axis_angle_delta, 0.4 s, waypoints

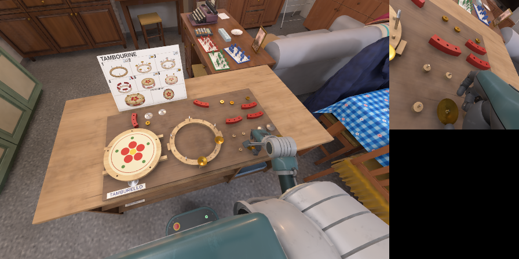R 347 -374 44, 0 0 -100, 94 -34 0, 32, tips 15 14 108, 16 80 109, 6 43 74, -9 40 66, -21 39 59. Base. Camera 117 -23 680, 52 -14 -84, -27 -96 0

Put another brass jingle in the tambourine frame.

position: 0.0 0.0 -2.0; gripper: 3.2; thumb: 0.0 0.0 0.0; index: 0.0 0.0 0.0; middle: 0.0 0.0 -0.1; ring: 0.0 0.0 0.0; little: -0.1 0.0 -0.1
base: 0.0 0.0 0.0
